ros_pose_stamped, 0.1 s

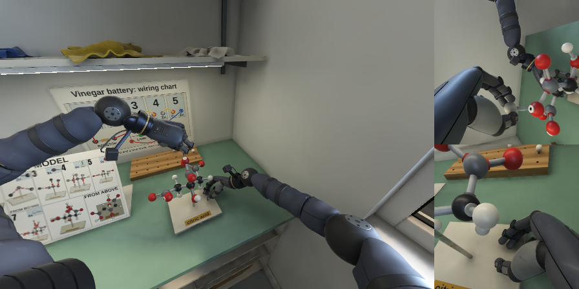R 511 231 36, -57 45 -68, 72 68 -15, 22, tips 15 28 124, 24 65 125, 6 65 125, -10 41 66, -22 39 60. L 467 299 302, 58 6 -81, -15 99 -3, 14, tips 15 -31 124, 24 -60 125, 7 -61 125, -10 -43 56, -22 -42 51. Base. Head 22 33. Camera 129 31 590, 78 31 -54, 37 -93 0
right_pose: {position: {x: 0.5106, y: 0.2308, z: 0.0358}, orientation: {x: -0.390, y: -0.830, z: -0.091, w: 0.388}}
right_gripper: {position: 0.0217}
right_thumb: {thumb_x: 0.0151, thumb_y: 0.0284, thumb_z: 0.1242}
right_index: {index_x: 0.0240, index_y: 0.0649, index_z: 0.1254}
right_middle: {middle_x: 0.0063, middle_y: 0.0653, middle_z: 0.1249}
right_ring: {ring_x: -0.0097, ring_y: 0.0406, ring_z: 0.0659}
right_little: {little_x: -0.0215, little_y: 0.0391, little_z: 0.0599}
left_pose: {position: {x: 0.4672, y: 0.2992, z: 0.3022}, orientation: {x: -0.075, y: 0.948, z: 0.009, w: 0.309}}
left_gripper: {position: 0.0144}
left_thumb: {thumb_x: 0.0154, thumb_y: -0.0312, thumb_z: 0.1241}
left_index: {index_x: 0.0235, index_y: -0.0603, index_z: 0.1248}
left_middle: {middle_x: 0.0065, middle_y: -0.0609, middle_z: 0.1250}
left_ring: {ring_x: -0.0101, ring_y: -0.0431, ring_z: 0.0563}
left_little: {little_x: -0.0221, little_y: -0.0422, little_z: 0.0510}
base: {forward: 0.0000, left: 0.0000, turn_left: 0.000}
head: {pan: 0.382, tilt: 0.580}

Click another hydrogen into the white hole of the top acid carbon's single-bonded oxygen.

right_pose: {position: {x: 0.5071, y: 0.2290, z: 0.0162}, orientation: {x: -0.392, y: -0.830, z: -0.075, w: 0.390}}
right_gripper: {position: 0.0316}
right_thumb: {thumb_x: 0.0151, thumb_y: 0.0279, thumb_z: 0.1245}
right_index: {index_x: 0.0241, index_y: 0.0650, index_z: 0.1255}
right_middle: {middle_x: 0.0032, middle_y: 0.0846, middle_z: 0.1309}
right_little: {little_x: -0.0213, little_y: 0.0391, little_z: 0.0600}
left_pose: {position: {x: 0.4710, y: 0.3015, z: 0.3010}, orientation: {x: -0.075, y: 0.949, z: 0.009, w: 0.307}}
left_gripper: {position: 0.0003}
left_thumb: {thumb_x: 0.0155, thumb_y: -0.0391, thumb_z: 0.1221}
left_index: {index_x: 0.0229, index_y: -0.0574, index_z: 0.1238}
left_middle: {middle_x: 0.0063, middle_y: -0.0560, middle_z: 0.1232}
left_ring: {ring_x: -0.0102, ring_y: -0.0429, ring_z: 0.0566}
left_little: {little_x: -0.0216, little_y: -0.0417, little_z: 0.0513}
base: {forward: 0.0001, left: 0.0000, turn_left: 0.000}
head: {pan: 0.380, tilt: 0.580}
